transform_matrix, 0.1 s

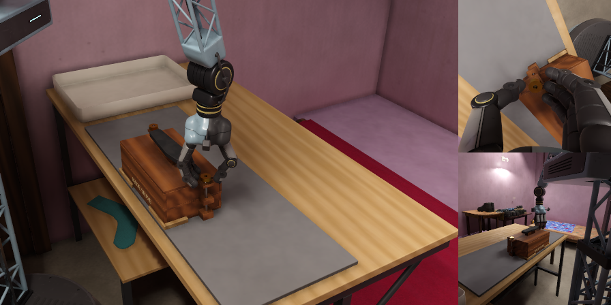R 615 95 146, -4 -1 -100, -99 -13 4, 36, tips 0 -30 176, 30 29 178, 0 28 178, -30 28 178. Camera 889 -1025 891, -16 85 -51, 98 20 2
matrix: 0.132 -0.991 -0.036 0.615 -0.991 -0.131 -0.012 0.095 0.007 0.037 -0.999 0.146; gripper: 0.036; thumb: 0.000 -0.030 0.176; index: 0.030 0.029 0.178; middle: 0.000 0.028 0.178; ring: -0.030 0.028 0.178

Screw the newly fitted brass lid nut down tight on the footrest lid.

matrix: 0.128 -0.991 -0.031 0.615 -0.992 -0.128 -0.014 0.094 0.010 0.032 -0.999 0.151; gripper: 0.035; thumb: 0.000 -0.030 0.175; index: 0.030 0.028 0.178; middle: 0.000 0.028 0.179; ring: -0.030 0.030 0.178
